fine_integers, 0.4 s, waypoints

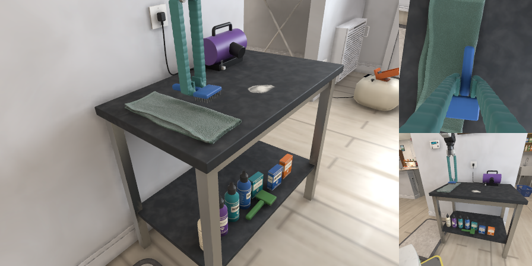R 663 600 871, 1 -1 -100, 75 -66 2, 23. Camera -186 582 1202, 86 1 -51, -3 -100 -7
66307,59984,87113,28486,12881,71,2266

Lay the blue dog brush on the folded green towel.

63680,64801,83456,28975,12019,12,1346
